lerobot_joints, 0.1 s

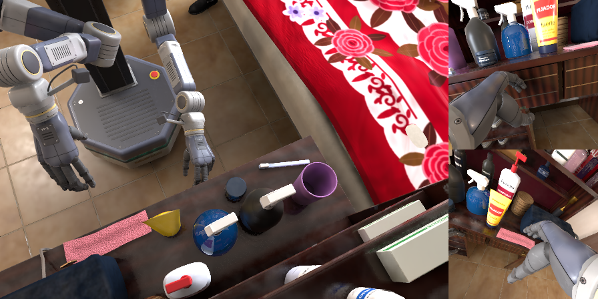R joints -55 68 49 106 -52 -98 -13, 518 -99 351, 8 13 -99, 98 -18 6, 96, tips 15 -12 123, 21 106 124, 4 106 125, -13 107 122, -28 104 102. L joints 13 5 -16 82 40 -19 -11, 583 112 65, 49 -45 -75, -87 -16 -47, 59, tips 14 -10 124, 24 -84 125, 6 -84 125, -9 -40 66, -21 -39 60. Torso joints 444. Camera 842 53 1079, -28 18 -94, 42 90 5
{"right_j1.pos": -55.0, "right_j2.pos": 68.5, "right_j3.pos": 48.7, "right_j4.pos": 105.7, "right_j5.pos": -52.1, "right_j6.pos": -97.6, "right_j7.pos": -13.0, "right_grip.pos": 100, "right_thumb_x.pos": 14.9, "right_thumb_y.pos": -12.0, "right_thumb_z.pos": 123.1, "right_index_x.pos": 21.1, "right_index_y.pos": 105.6, "right_index_z.pos": 124.2, "right_middle_x.pos": 3.9, "right_middle_y.pos": 106.3, "right_middle_z.pos": 125.3, "right_ring_x.pos": -12.6, "right_ring_y.pos": 106.7, "right_ring_z.pos": 121.6, "right_little_x.pos": -28.2, "right_little_y.pos": 104.3, "right_little_z.pos": 102.2, "left_j1.pos": 12.8, "left_j2.pos": 4.7, "left_j3.pos": -16.2, "left_j4.pos": 82.2, "left_j5.pos": 39.8, "left_j6.pos": -19.4, "left_j7.pos": -11.3, "left_grip.pos": 62, "left_thumb_x.pos": 14.5, "left_thumb_y.pos": -9.8, "left_thumb_z.pos": 124.1, "left_index_x.pos": 23.9, "left_index_y.pos": -84.5, "left_index_z.pos": 125.2, "left_middle_x.pos": 6.1, "left_middle_y.pos": -84.0, "left_middle_z.pos": 125.4, "left_ring_x.pos": -9.5, "left_ring_y.pos": -40.2, "left_ring_z.pos": 65.7, "left_little_x.pos": -21.5, "left_little_y.pos": -39.4, "left_little_z.pos": 59.5, "t1.pos": 444.0}

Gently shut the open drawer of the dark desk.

{"right_j1.pos": -55.0, "right_j2.pos": 68.5, "right_j3.pos": 48.8, "right_j4.pos": 105.6, "right_j5.pos": -52.1, "right_j6.pos": -97.5, "right_j7.pos": -13.0, "right_grip.pos": 100, "right_thumb_x.pos": 14.9, "right_thumb_y.pos": -12.0, "right_thumb_z.pos": 123.1, "right_index_x.pos": 21.1, "right_index_y.pos": 105.6, "right_index_z.pos": 124.3, "right_middle_x.pos": 3.9, "right_middle_y.pos": 106.3, "right_middle_z.pos": 125.3, "right_ring_x.pos": -12.6, "right_ring_y.pos": 106.7, "right_ring_z.pos": 121.6, "right_little_x.pos": -28.2, "right_little_y.pos": 104.3, "right_little_z.pos": 102.2, "left_j1.pos": 12.8, "left_j2.pos": 5.8, "left_j3.pos": -16.0, "left_j4.pos": 81.5, "left_j5.pos": 39.7, "left_j6.pos": -19.7, "left_j7.pos": -10.9, "left_grip.pos": 69, "left_thumb_x.pos": 14.5, "left_thumb_y.pos": -9.7, "left_thumb_z.pos": 124.1, "left_index_x.pos": 23.9, "left_index_y.pos": -84.3, "left_index_z.pos": 125.2, "left_middle_x.pos": 6.3, "left_middle_y.pos": -97.0, "left_middle_z.pos": 125.5, "left_ring_x.pos": -9.5, "left_ring_y.pos": -40.2, "left_ring_z.pos": 65.8, "left_little_x.pos": -21.4, "left_little_y.pos": -39.4, "left_little_z.pos": 59.6, "t1.pos": 444.1}
